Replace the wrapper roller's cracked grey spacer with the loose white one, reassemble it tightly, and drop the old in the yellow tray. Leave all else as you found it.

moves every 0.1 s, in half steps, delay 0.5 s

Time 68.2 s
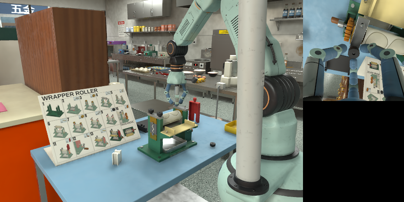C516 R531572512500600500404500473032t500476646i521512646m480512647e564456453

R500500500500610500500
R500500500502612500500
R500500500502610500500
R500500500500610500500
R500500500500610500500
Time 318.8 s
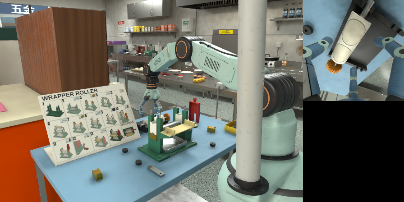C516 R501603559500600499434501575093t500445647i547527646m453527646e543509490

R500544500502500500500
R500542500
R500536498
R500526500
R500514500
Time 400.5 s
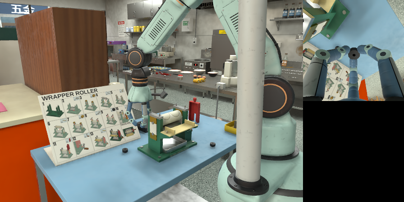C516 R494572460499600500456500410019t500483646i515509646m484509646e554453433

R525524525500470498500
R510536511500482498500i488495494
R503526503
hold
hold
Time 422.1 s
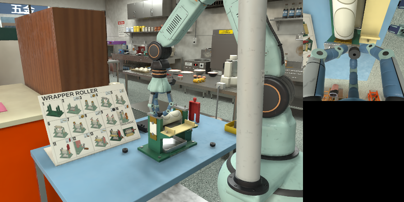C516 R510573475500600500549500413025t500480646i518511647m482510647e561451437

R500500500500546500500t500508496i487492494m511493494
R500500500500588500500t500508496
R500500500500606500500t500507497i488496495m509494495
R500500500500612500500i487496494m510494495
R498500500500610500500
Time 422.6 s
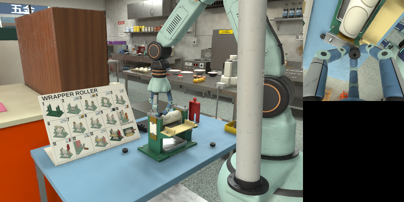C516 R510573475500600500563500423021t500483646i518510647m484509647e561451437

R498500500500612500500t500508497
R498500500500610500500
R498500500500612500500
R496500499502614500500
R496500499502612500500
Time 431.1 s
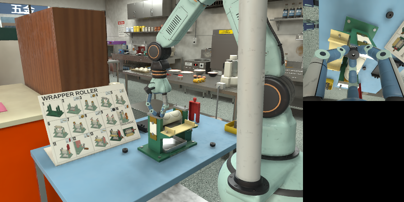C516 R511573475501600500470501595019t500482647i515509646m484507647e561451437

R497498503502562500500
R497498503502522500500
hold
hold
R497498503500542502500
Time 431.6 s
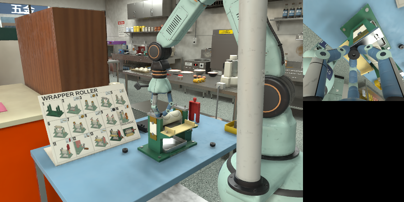C516 R510573475501600499568500574019t500483647i515509647m484508647e561451437

R497498503501584502500
R499498504502600500500
R500498502500600500500
R500498502500600500500
R500498502500594500500
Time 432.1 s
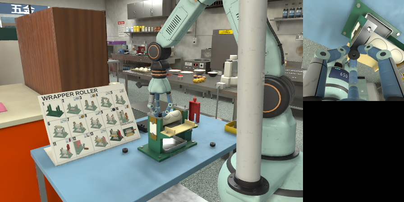C516 R510573475501600500577500564019t500483646i515509647m484508647e561451437

R500498502500560500500i488494494
R500498502500522500500
hold
hold
Rt500506497i490496496m510496495
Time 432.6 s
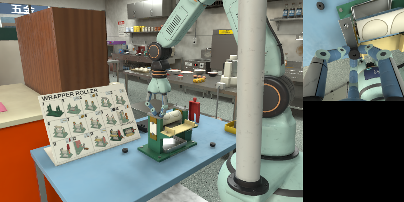C516 R510573475500600499595500469019t500484646i516510647m485509647e561451437

Rt500502499i497498499m504499499
Rt500499500i501500500m499501500
Rt500497500i503501500m497502500
Rt500495500i504502500m496502500
Rt500493500i505502499m495503499
Rt500495500i502501499m497502499
hold
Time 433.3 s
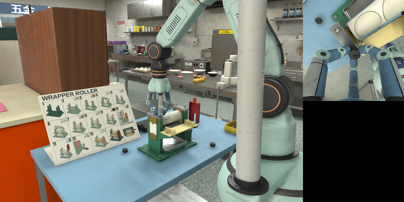C516 R510573475500600499591500460021t500483646i517511647m484510647e561451437

R500500500500492500500m499500500
R500500500500456500500m500499500
R500500500500420500500
R500500500500402500500
R500500500500398500500
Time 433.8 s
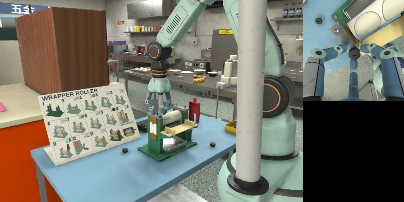C516 R510573475500600499591500460032t500476646i521512646m479513646e561451437

R500500500500398500500
R500500500500398500500
R500500500500398500500
R500500500500398500500
R500500500500398500500
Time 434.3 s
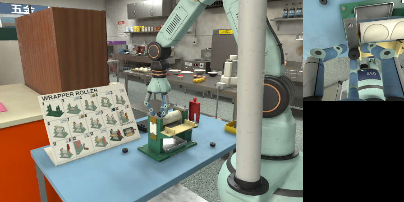C516 R510573475500600500596500528032t500476646i521512646m479512646e561451437

R500500500498396500500
R500500500498398500500
R500500500500400500500
R500500500500398500500
R500500500500396500500
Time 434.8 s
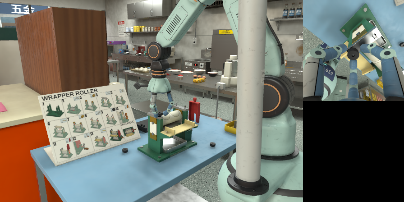C516 R510573475500600500521500598032t500476646i521512646m479512646e561451437

R500500500500396500500
R500500500500398500500
R500500500500396500500
R500500500498396500500
R500500500500398498500
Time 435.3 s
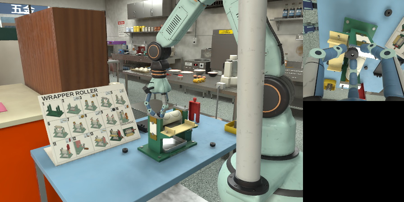C516 R510573475500600500440500580032t500476646i521512646m479512646e561451437

R500500500500398500500
R500500500500396500500
R500500500500396500500t500504500i496498500m504498500
R500500500500396500500
R500500500500406500500t500504500i496498500
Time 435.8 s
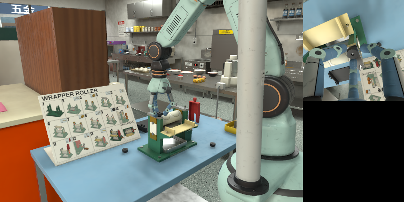C516 R510573475500600501401500487032t500476646i521512646m479512646e561451437

R500500500500440500500t500504500i496497500m504498500
Rt500499500i501500500m504498500
Rt500499500i501500500
Rm504498500
R500500500500508500500t500503499i497498499m502499499
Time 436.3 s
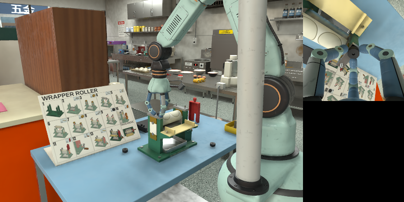C516 R510573475499600500445500416025t500479646i518511647m482510646e561451437

R500500500500544500500t500506498i492495497m505497497
R502500500500582500500t500505498i494496497m504498497
R500500500500600500500t500505498i493497497m505497497
R500498500500604500500t500505498i493497497m506496497
R500498500500606500500t500506498i492496497m507495497
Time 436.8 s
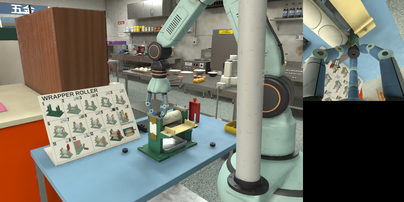C516 R510573475499600500451500413023t500479647i518511647m486508647e561451437

R500498500500604500500t500507497i491495496m508495496
R499498498500606500500t500508496i490495495m509495495
R499500498500606500500t500509496i490495495m510495495
R498500500500604500500
R498498500500606500500
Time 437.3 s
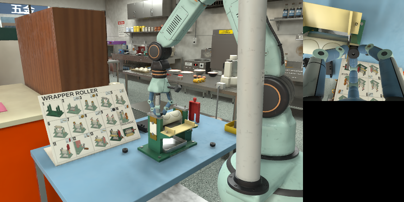C516 R510573476500600500402500483021t500480646i517510646m486508646e561451437

R499498498500606500500
R498498500502606500500
R496498499502604500500
R498498500501606502500i490497496m509492495
R498498500500606502500
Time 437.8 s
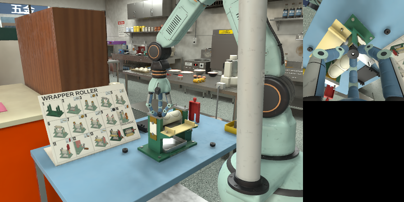C516 R510573476501600500432500573020t500480646i516509646m486508646e561451437

R498498500500606500500t500507497i490499496m508490494
R498500500500606500500
R496500499502604500500i490499496m508488494
R496498499502606500500
R496498499500606500500
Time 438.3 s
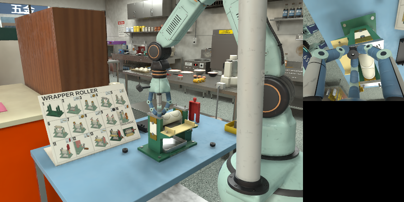C516 R510573475500600500532500595020t500482646i516508646m486511647e561451437

R498500500500606502500i492498497m507486494
R496500499502600500500
R496498499502562500500
Rt500507497i492499497m505484494
R496500501500504500500
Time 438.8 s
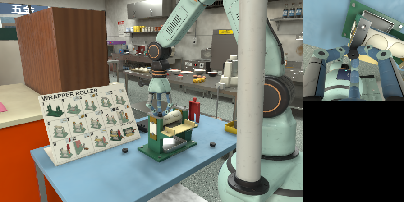C516 R511573475501600499594500535019t500482646i514509646m487512646e561451437

hold
hold
Rt500506498i494500498m506492496
Rt500502499i498500499m501496499
Rt500499500i501500500m499500500
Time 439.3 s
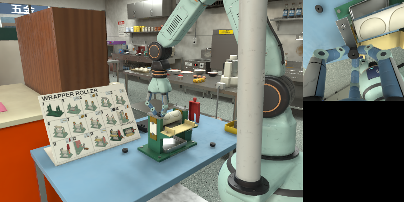C516 R511573475500600500599500488019t500482646i515509646m488512646e561451437

Rt500496500i502501500m496500500
Rt500494500i504502500m495501500
Rt500494501i505503500m492500500
Rm492500500
Ri503501500m494498500
Rm498498500
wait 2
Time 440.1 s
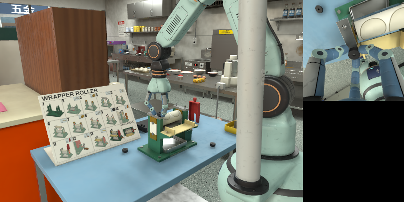C516 R510573475500600500599500488028t500478646i518511646m484515646e561451437

R500500500500466500500t500502499i498499499m502498499
R500500500500430500500t500507498i492495497m508495497
R500500500500416500500t500503499i497498499m503498499
R500498500500416500500t500506498i492495497m508495497
R500498500500416500500t500496501i504502502m496502502
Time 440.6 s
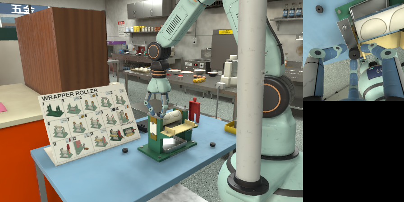C516 R510573475500600500599500488035t500475647i522513646m478513646e561451437

R500500500498418500500m496503502
R500500502498416500500t500495502i506503503m495505503
R500500502500422500500i503502501m498502501
R500500500500452500500
Rm501499499
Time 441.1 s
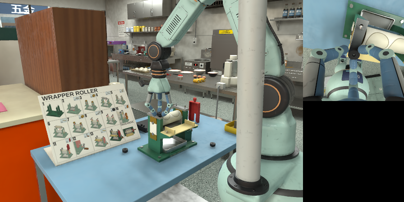C516 R510573475500600500578500563026t500479645i517510645m481510646e561451437

R500500500500498500500
Rt500505500i496497500m505497500
hold
Rt500505500i496497500
Rt500505500i495498500m505497500
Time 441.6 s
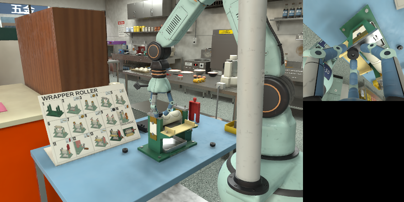C516 R510573475501600500542500591034t500475647i522513647m479512647e561451437

Rt500505500i495498500m501499499
Rt500501500i495498500
Rt500500499i498498500
Rt500507497i494496496m510494496
Rt500511495i489493493m515491493
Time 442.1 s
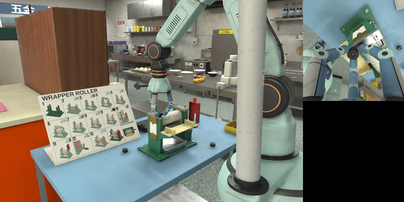C516 R510573475500600500542500591022t500482647i516509647m483510648e561451437

Rt500512495i488493493m516491493
R500500500
Ri488494494
Rt500511495i487494493
Rm515491492
Rt500512495m515490492
R500500500500502500500i486493493m516490492
R500500500500516500500t500512494i486493492m516490491
R500500500500530500500m517489491
R500500500500536500500t500513494i485493492
R500500500500536500500i484494491
R500500502500538500500t500514493i481495490m516485489
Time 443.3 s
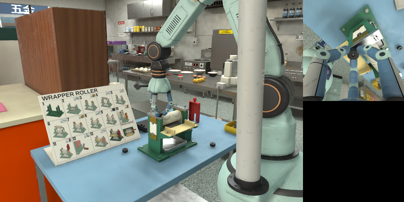C516 R510573475501600500543500590019t500483647i514508646m484510647e561451437

R500500502500536500500i479496489m515483489
R500500502500522500500i479497490
Rm514482489
Ri478498490m514481489
hold
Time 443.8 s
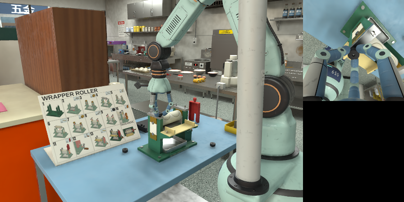C516 R510573475501600499569500573018t500484646i516505646m486512647e560452437

R500500500502504500500i478499490m513480489
R500500500502520500500
R500500500500534500500
R500500500500542500500i478499489m513480489
R500500500500542500500
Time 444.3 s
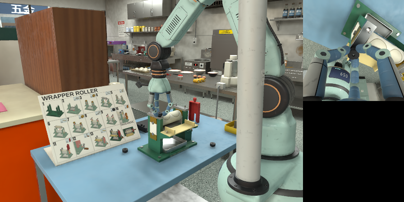C516 R510573475501600499575500566018t500484646i516505646m486512647e560452437

R498500500500542500500i477500490m512479489
R498500500500536500500
R500500500500524500500
Rt501514493i477500489m512477489
hold
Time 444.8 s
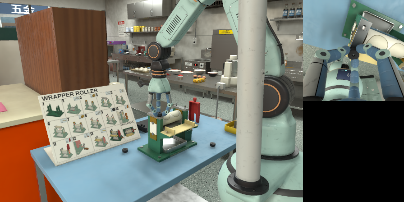C516 R510573475500600500589500546018t500484646i516506646m486512647e561451437

R498500500i482494490
Rt500511495i487495493m512486492
Rt500504498i496498498m503494498
Rt500499500i501500500m499500500
Rt500497500i502502500m497501500
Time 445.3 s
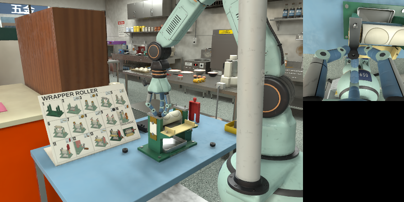C516 R510573475501600499596500526018t500483646i512512646m486512647e561451437

Rt500495500i503503500m495501500
Rt500492500i507502500m492501500
Rt500494500i507501500m492500499
Rt500497500i506499500m496499500
hold
hold
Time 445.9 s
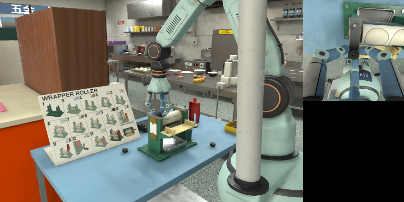C516 R510573475500600499597500526025t500480647i515513646m484514647e561451437

R500500500500476500500
R500500500500454500500
R500500500500446502500
R500500500500448502500
R500500500500468500500
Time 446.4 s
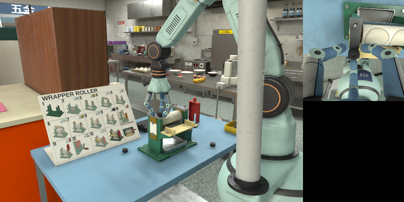C516 R510573475500600499597500526036t500474647i522513646m478513647e560451437

hold
hold
Rt500505500i497498500m504497500
hold
Rt500505500i497498500m505497500
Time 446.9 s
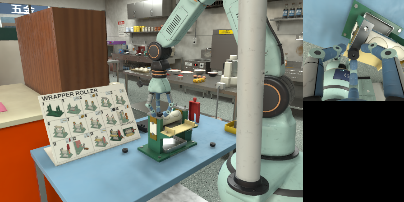C516 R510573475500600500578500563035t500474647i522513646m478513647e561451437

Rt500505500i496498500m505497500
Rt500505500i496498500m505497500
Rt500505500i496498500m500500499
Rt500500499i496498500m500500499
Rt500500499i496497500
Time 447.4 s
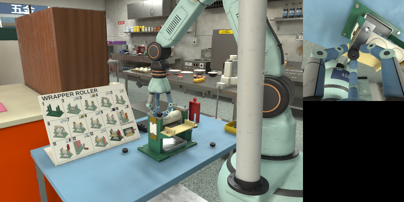C516 R510573475500600500578500563027t500480647i519511646m482511647e561451437

Rt500505498i496497498m507496497
Rt500513495i489493493m515491492
Rt500516493i485491490m520489489
Rm518489490
Ri485491491m519489490
Ri484491491m519488490
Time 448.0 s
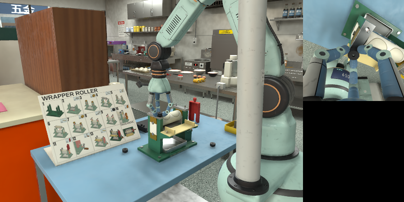C516 R510573475500600500578500563021t500482646i515509647m482510647e561451437

Rt500515493m519488489
R500498500500502500500i483491490m520488489
R500498500500518500500t500516492m520488488
R502498500500536500500i482491489m521487488
R502498500500546500500i481491489m521486487
R500498500500544500500i479492488m520484487
R500498500502528500500t500518490i476493486m520482485
Rt500519490i474494485m519480485
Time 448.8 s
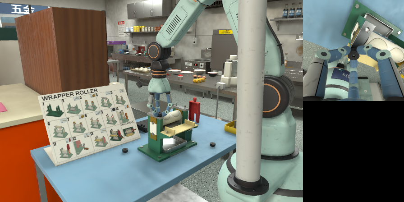C516 R510573475500600499581500558018t500485646i514508646m484510646e561451437

Ri474495485m519479485
Ri473496485m518478485
hold
hold
Rt500518490i473497485m518476485
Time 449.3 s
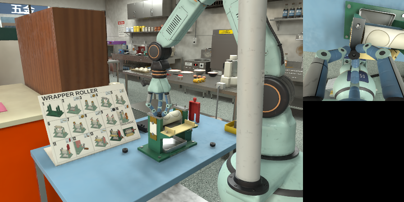C516 R510573475500600500594500533018t500485646i516504646m487513646e561451437

R500496502
Ri472498485m517476485
hold
Ri472499485m517475484
hold
R502496500500512500500
R502496500500530500500
R500498500500544500500t501518490i472500485m517474483
R500496500500550500500
R500496498500538500500
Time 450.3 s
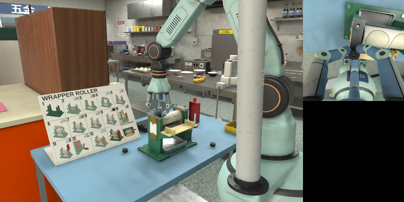C516 R510573475500600500594500533018t500485646i515506646m485512646e561451437

R500498498500520500500t501518490i472501485m517473483
hold
Rt501518490i471502485m516472483
hold
R500496498500512500500
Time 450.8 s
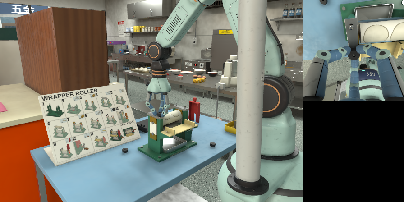C516 R510573476500600500600500503018t500485646i515506646m485512646e561451437

R500496498500530500500
R500498498500544500500
R500496498500548500500
R500496498500538498500
R499498498500522498500
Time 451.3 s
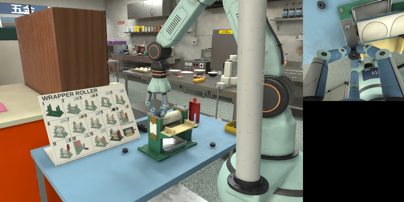C516 R510573476500600499600500498018t500485646i515506646m485512646e561451437

hold
R498498500t501519490i478492487
hold
Rt501510495i488495494m509485493
Rt500501500i499500500m500500501
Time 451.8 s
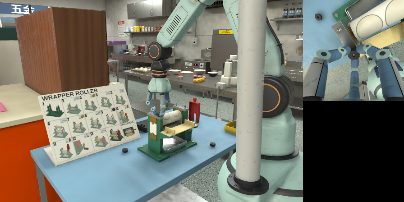C516 R510573476500600499594499466019t500484646i512512645m486512646e561451437

Rt500498500i501502500m498501500
Rt500496500i503503500m496501500
Rt500492499i506503499m492501499
Rt500493500i508500500m492500500
Ri507498501m495499500
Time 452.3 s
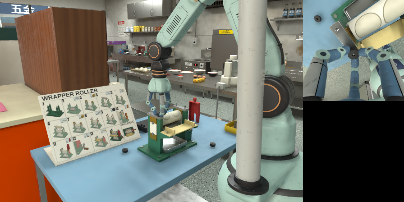C516 R510573475500600500594500465020t500483647i512513646m486513647e561451437

Ri504497501
Rm500499500
hold
hold
hold
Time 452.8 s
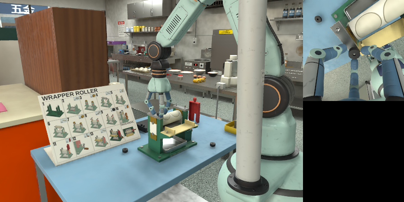C516 R510573475500600500593500464035t500475647i520515646m478514647e561451437

hold
hold
R500502500
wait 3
R498474500500494500500t500499500i502500500m499500500
R496450501500486500500
R481448502500470500500t500499500
R459460507500450500500
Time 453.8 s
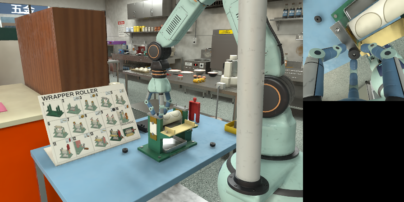C516 R510573475500600500593500464035t500474647i522513647m478513647e561451437

R434486509500426500500
R419510511500410500500
R417524513498402500500
R421530512498398500500
R430536510500400502500
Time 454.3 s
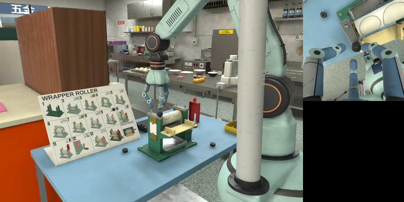C516 R506563476500600500599500486038t500473647i524513647m477513647e563450435

R438542508500400502500
R445552507500398502500
R453560507500400502500
R464568506500398502500
R474572504500400502500
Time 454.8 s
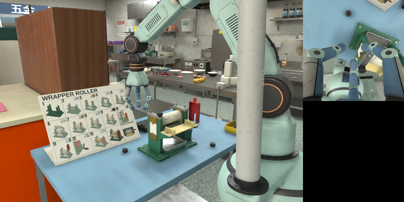C516 R485569479501600500572500569038t500473647i524513647m477513647e547459442

R483580502500398502500
R487584501500398502500
R494586501500404502500
R498586500500414500500
R500572500502436500500
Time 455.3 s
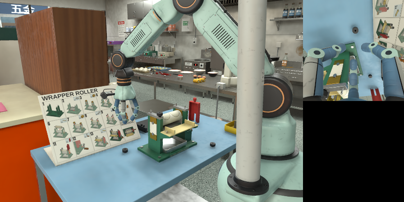C516 R473585481501600500486501599038t500473647i524513647m477513647e533470448

R500554500501456502500
R502526500500478502500
R502508500
R500500500
hold
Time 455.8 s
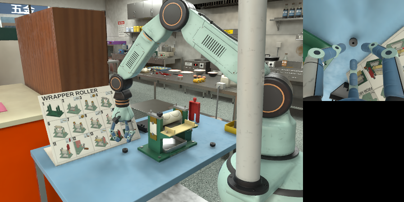C516 R471609481501600500416500554038t500473647i524513647m477513647e524483453

R500502500
R500514500
R502528499
R502530499
R500526500
hold
R500504500
